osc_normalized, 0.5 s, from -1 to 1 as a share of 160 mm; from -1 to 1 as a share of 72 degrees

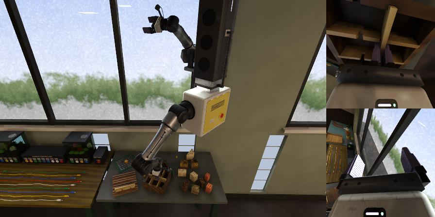R 400 175 1212, 90 44 -1, 36 -72 59, 94. L 190 294 66, 0 -1 -100, -47 88 0, 7. Base. Camera -566 891 1189, 67 -59 -44, -66 -75 0

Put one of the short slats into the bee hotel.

[0.000, 0.000, 0.000, 0.000, 0.000, 0.000, -1.00, 0.000, 0.000, -0.080, 0.007, -0.001, 0.000, 0.53, 0.000, 0.000, 0.000]
